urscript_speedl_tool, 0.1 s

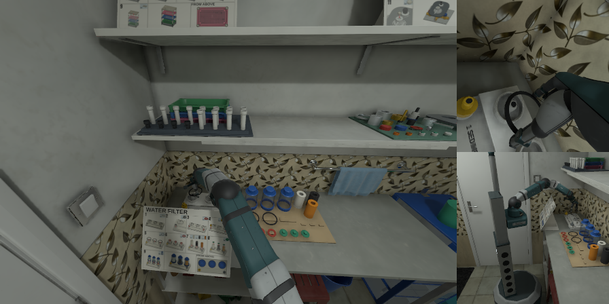R -216 724 736, 1 100 -1, -45 1 89, 58, tips 15 -4 125, 15 94 127, 7 43 69. Base. Camera 847, 0 50 86, 100 0 0

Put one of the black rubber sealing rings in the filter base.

speedl(in_tool([0.049, 0.053, 0.062, -0.01, 0.00, -0.05]), a=5)
rq_move(103)
set_thumb([0.000, 0.000, 0.000])
set_index([0.000, 0.000, 0.000])
set_middle([0.000, 0.000, 0.000])
set_base([0.000, 0.000, 0.00])
